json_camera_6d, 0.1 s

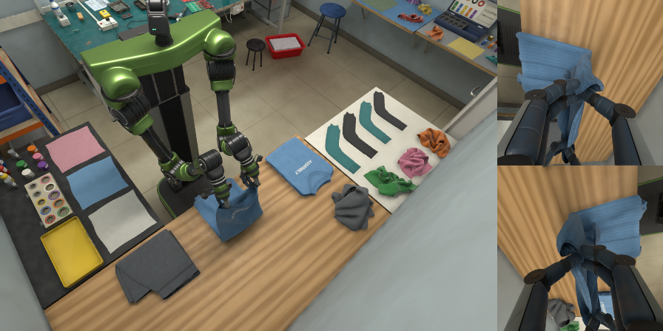R -109 167 1187, 2 62 79, -52 -67 54, 0, tips 0 -6 142, 12 8 144, -12 7 144. L 9 85 1241, 3 62 78, 74 52 -43, 0, tips 0 6 142, 12 -9 145, -12 -7 144. Base. Camera 2160, 7 -54 -84
{"right": {"position": [-0.109, 0.167, 1.187], "rotation": [-0.856, 0.416, -0.307, -0.517, -0.667, 0.537], "gripper": 0.000, "thumb": [0.000, -0.006, 0.142], "index": [0.012, 0.008, 0.144], "middle": [-0.012, 0.007, 0.144]}, "left": {"position": [0.009, 0.085, 1.241], "rotation": [0.672, -0.592, 0.445, 0.740, 0.516, -0.431], "gripper": 0.000, "thumb": [0.000, 0.006, 0.142], "index": [0.012, -0.009, 0.145], "middle": [-0.012, -0.007, 0.144]}, "base": [0.000, 0.000, 0.000]}

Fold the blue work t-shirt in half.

{"right": {"position": [-0.124, 0.162, 1.210], "rotation": [-0.848, 0.424, -0.318, -0.530, -0.670, 0.519], "gripper": 0.000, "thumb": [0.000, 0.009, 0.134], "index": [0.012, -0.004, 0.139], "middle": [-0.012, -0.006, 0.138]}, "left": {"position": [-0.008, 0.080, 1.265], "rotation": [0.682, -0.586, 0.439, 0.732, 0.535, -0.423], "gripper": 0.000, "thumb": [0.000, -0.009, 0.134], "index": [0.012, 0.006, 0.138], "middle": [-0.012, 0.005, 0.138]}, "base": [0.000, 0.000, 0.000]}
